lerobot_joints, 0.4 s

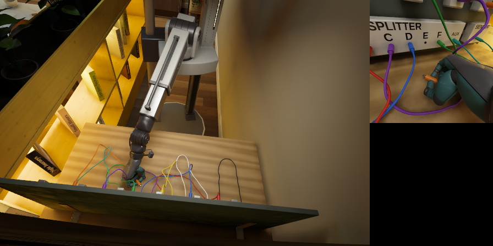R joints 25 68 130 12 -22 30, 721 -261 -4, 41 31 -86, 60 -80 0, 0, tips 19 36 103, 20 57 103, 6 34 83, -9 30 75, -17 31 67. Torso joints 705. Base. Camera 1011 -161 899, -57 15 -81, 12 99 9
{"j1.pos": 25.2, "j2.pos": 68.3, "j3.pos": 130.3, "j4.pos": 11.7, "j5.pos": -22.2, "j6.pos": 29.6, "grip.pos": 0, "thumb_x.pos": 18.6, "thumb_y.pos": 35.6, "thumb_z.pos": 103.0, "index_x.pos": 19.5, "index_y.pos": 57.3, "index_z.pos": 102.9, "middle_x.pos": 6.2, "middle_y.pos": 34.2, "middle_z.pos": 83.0, "ring_x.pos": -8.5, "ring_y.pos": 30.2, "ring_z.pos": 75.2, "little_x.pos": -17.5, "little_y.pos": 31.2, "little_z.pos": 66.7, "t1.pos": 705.0, "forward.pos": 0.0, "left.pos": 0.0, "turn_left.pos": 0.0}

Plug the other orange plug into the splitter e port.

{"j1.pos": 24.9, "j2.pos": 69.1, "j3.pos": 127.0, "j4.pos": 8.8, "j5.pos": -23.0, "j6.pos": 33.9, "grip.pos": 1, "thumb_x.pos": 19.6, "thumb_y.pos": 51.8, "thumb_z.pos": 94.3, "index_x.pos": 21.9, "index_y.pos": 43.5, "index_z.pos": 93.6, "middle_x.pos": 7.3, "middle_y.pos": 32.1, "middle_z.pos": 76.7, "ring_x.pos": -8.4, "ring_y.pos": 28.6, "ring_z.pos": 69.5, "little_x.pos": -15.5, "little_y.pos": 29.8, "little_z.pos": 60.3, "t1.pos": 704.9, "forward.pos": 0.1, "left.pos": 0.0, "turn_left.pos": 0.0}
